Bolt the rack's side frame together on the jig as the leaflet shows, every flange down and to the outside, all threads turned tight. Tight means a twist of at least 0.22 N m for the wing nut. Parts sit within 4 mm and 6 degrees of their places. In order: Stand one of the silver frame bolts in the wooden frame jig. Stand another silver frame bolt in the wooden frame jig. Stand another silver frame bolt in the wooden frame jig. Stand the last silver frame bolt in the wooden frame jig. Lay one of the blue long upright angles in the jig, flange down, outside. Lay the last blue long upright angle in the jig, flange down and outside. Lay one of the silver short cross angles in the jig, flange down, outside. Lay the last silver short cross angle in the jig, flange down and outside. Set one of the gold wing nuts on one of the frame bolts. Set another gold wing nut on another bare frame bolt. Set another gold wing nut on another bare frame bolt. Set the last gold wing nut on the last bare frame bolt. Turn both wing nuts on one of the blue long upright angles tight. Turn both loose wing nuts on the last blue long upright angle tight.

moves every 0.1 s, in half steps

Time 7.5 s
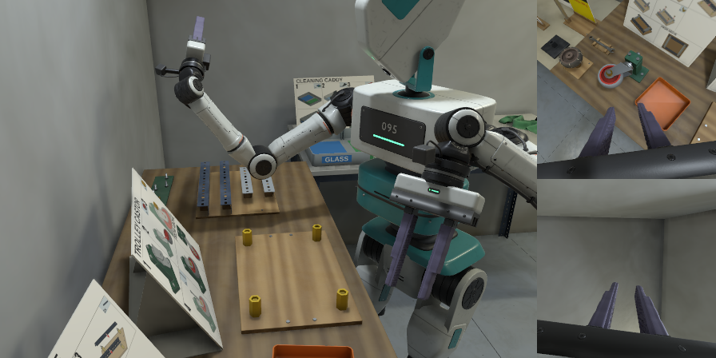C524 R444535620505443582525421443032e488629578 L548616404468586462423500564042e632598418

R460500472550522493500
R458502471550522493500
R458504467552522494500
R459506465554522492500
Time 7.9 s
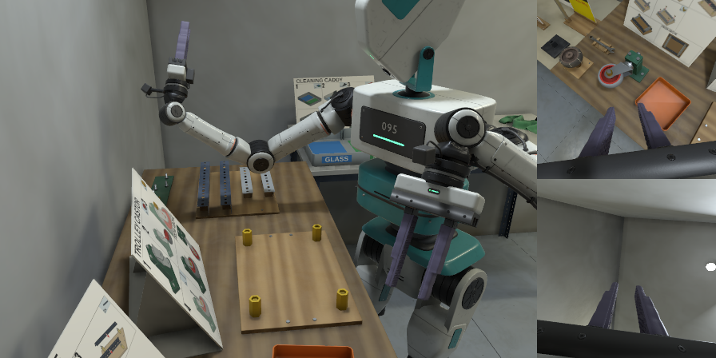C524 R435536613513416552509449415032e488632595 L548616404468587462423500564042e632598418

R460508468554520492500
R462510470554518494500
R462512470554518494500
R462514468554520494500
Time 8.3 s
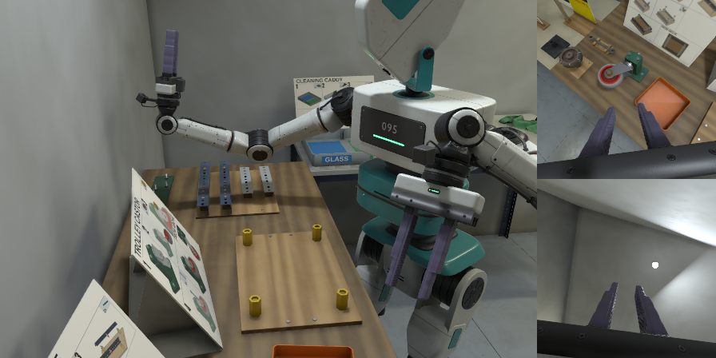C524 R426538607514402512494487401032e488628610 L548616404468586462423500564042e632598418

R464518470554520492500
R466520473552518492500
R463526474552518492500
R463530474554518492500
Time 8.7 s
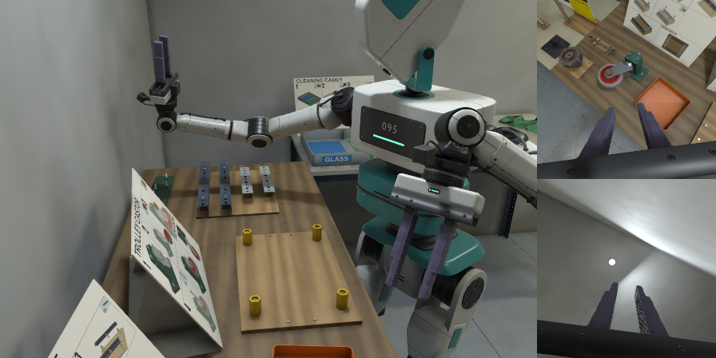C524 R418544600507405471480527406032e488621622 L548616404468586462423500564042e632598418

R465534479554516492500
R466536483552516490500
R466542485552518490500
R466548487554518490500
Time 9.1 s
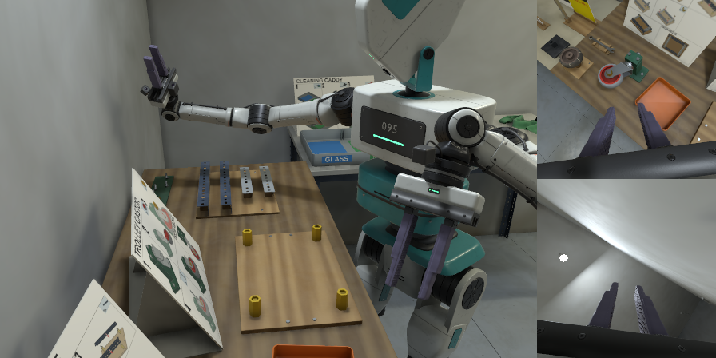C524 R411552597494424436472563427032e489612630 L548616404468586462423500564042e632598418

R465556491554518488500
R466562495553518486500
R467566501553516486500
R467572505553516486500
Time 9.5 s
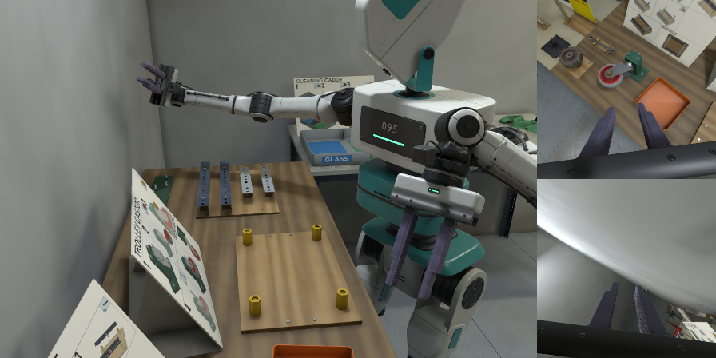C524 R403566596478456413473588462032e490604636 L548616404468586462423500564042e632598418

R468578511553516486500
R471584516555516486500
R476586523555516486500
R479586529555516486500
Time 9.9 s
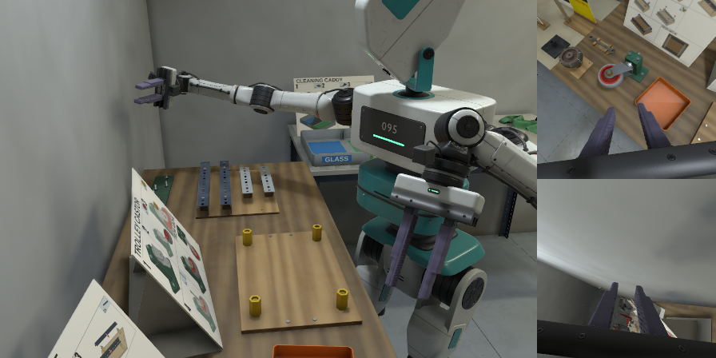C524 R398585600465496406481598503032e492598639 L548616404468586462423500564042e632598418

R483588534555514486500
R486590540554514488500
R489588545554514488500
R492584551554512488500
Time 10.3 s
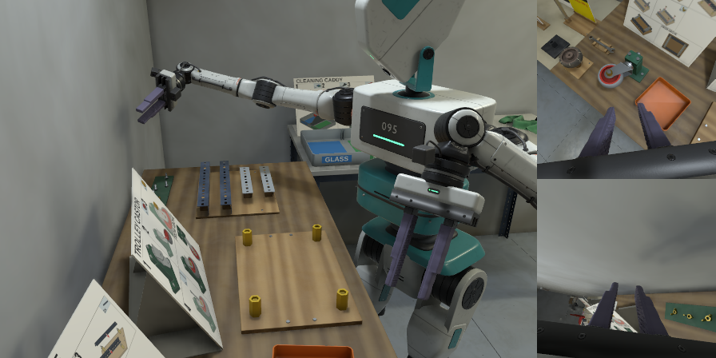C524 R395604609457537417492590544032e494594642 L548616404468586462423500564042e632598418

R493582558554512490500
R494584564554512490500
R497584572556512492500
R499584577557512494500
